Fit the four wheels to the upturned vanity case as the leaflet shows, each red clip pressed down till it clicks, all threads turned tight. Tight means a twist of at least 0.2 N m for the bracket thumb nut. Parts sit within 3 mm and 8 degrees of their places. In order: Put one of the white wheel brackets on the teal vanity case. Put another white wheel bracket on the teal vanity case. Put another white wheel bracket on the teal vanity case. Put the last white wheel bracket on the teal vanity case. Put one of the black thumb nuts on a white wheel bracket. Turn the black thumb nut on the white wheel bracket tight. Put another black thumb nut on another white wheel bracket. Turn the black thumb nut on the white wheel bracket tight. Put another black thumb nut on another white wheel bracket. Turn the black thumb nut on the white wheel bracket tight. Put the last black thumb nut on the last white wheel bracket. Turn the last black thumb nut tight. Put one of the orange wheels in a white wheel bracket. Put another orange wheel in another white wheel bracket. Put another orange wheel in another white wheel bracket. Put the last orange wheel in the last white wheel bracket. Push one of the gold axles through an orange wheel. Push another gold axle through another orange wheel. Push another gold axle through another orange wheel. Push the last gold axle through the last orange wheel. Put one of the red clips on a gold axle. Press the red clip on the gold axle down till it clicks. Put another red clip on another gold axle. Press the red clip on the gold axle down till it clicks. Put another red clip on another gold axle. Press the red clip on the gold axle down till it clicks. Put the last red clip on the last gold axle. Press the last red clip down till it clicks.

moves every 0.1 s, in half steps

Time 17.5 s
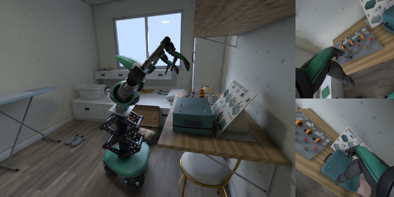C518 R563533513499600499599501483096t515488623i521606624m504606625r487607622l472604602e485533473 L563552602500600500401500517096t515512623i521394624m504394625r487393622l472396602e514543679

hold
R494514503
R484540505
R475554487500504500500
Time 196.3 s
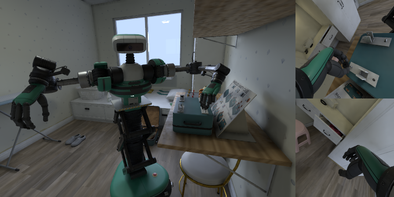C518 R402557361500600500482500402042t515518625i521575625m504576625r488576622l472578609e355538448 L583576431500600501580500560017t515469625i524437625m506436626r490457556l478458551e597532526

hold
hold
hold
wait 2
L499500502
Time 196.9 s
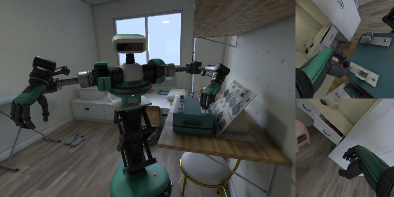C518 R402557361500600500482500402042t515518625i521575625m504576625r488576622l472578609e355538448 L583576431500600500580500560017t515469625i524437625m506436626r490457556l478458551e597532527

L499502506
L501504510498500499500
L501504510
L499506506
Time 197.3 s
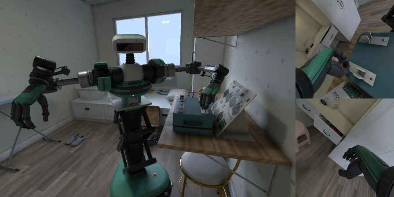C518 R402557361500600500482500402042t515518625i521575625m504576625r488576622l472578609e355538448 L583577433501600500580500560017t515469625i524437625m506436626r490457556l478458551e597532529

L499510502
L501510498
L500508496
L499508497
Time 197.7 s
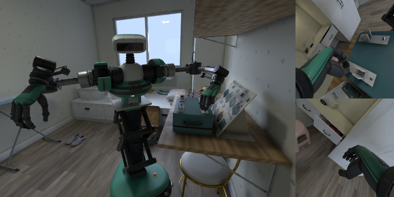C518 R402557361500600500482500402042t515518625i521575625m504576625r488576622l472578609e355538448 L583579433500600500580500560017t515469625i524437625m506436626r490457556l478458551e597533529

L499508502
L499508502
L500510500
L500510500
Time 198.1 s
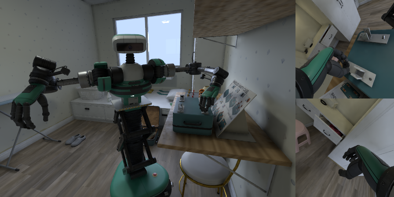C518 R402557361500600500482500402042t515518625i521575625m504576625r488576622l472578609e355538448 L583582433500600500580500560017t515469625i524437625m506436626r490457556l478458551e597533529

hold
Lt501487496m501506498
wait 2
Lt501493498i499503499m500503499
Lt500499500i499500500m499500500
Lt500501500i500499500m499499500
Lt500501500i500498500m500498500
Lt500502500i500498500m500497500
Lt500502500i500497500m500497500
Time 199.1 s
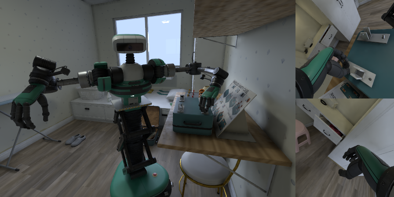C518 R401557361500600500482500402042t515518625i521575625m504576625r488576622l472578609e355538448 L583582433500600500580500560022t515472625i524435625m506434626r490457556l478458551e597533529

L500500500t500506500i500494500m500494500r500502503l500501503
Li500495500m501496500r500503504
Lr500502506l501502506
hold
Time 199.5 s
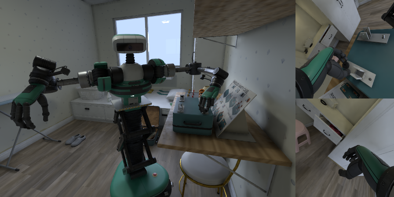C518 R401557361500600500482500402042t515518625i521575625m504576625r488576622l472578609e355538448 L583582433500600500580500560033t515477625i524429625m506429626r490460560l478460555e597533529

Ll500500503
Lr500500502l500500502
Lt500504500i500496500m500496500r500500502l500500502
L496500498r500500502
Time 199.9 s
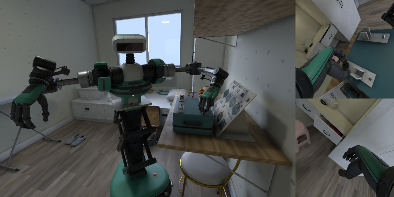C518 R402557361500600500482500402042t515518625i521575625m504576625r488576622l472578609e355538448 L583582433500600500580500560037t515479625i524427625m507427626r490460564l478461559e597533529

L495500497r500500502
L495500497
L492496493i500499500
L490492490
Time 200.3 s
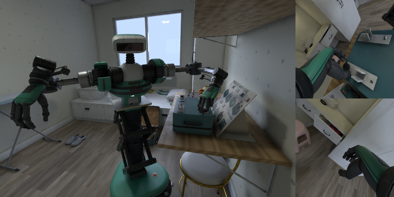C518 R402557361500600500482500402042t515518625i521575625m504576625r488576622l472578609e355538448 L582582432500600500580500560041t515481625i524425625m507425626r490460566l478460559e597533528

L491492484
L495496477
L495498472
L489500469t499495499
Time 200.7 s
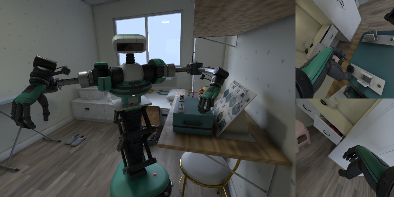C518 R402556362500600500482500402042t515518625i521575625m504576625r488576622l472578609e355538448 L581581428501600500580500560048t515487625i524425625m507425626r490460566l478460559e597533524

L479500475t499493499
L467500485t501491499
L463500500t503491499
L469500519
